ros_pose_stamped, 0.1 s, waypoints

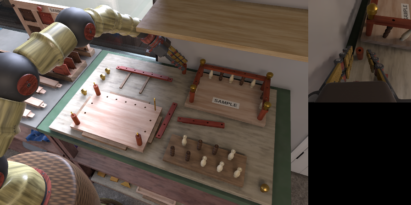R 765 -452 885, -1 -70 -71, -100 1 0, 38. Camera -93 -439 1623, 62 11 -77, 11 -99 -5
pose: {position: {x: 0.7654, y: -0.4522, z: 0.8846}, orientation: {x: 0.651, y: -0.657, z: 0.267, w: 0.271}}
gripper: {position: 0.0385}

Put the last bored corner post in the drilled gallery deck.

pose: {position: {x: 0.7659, y: -0.4576, z: 0.8801}, orientation: {x: 0.651, y: -0.657, z: 0.269, w: 0.269}}
gripper: {position: 0.0095}
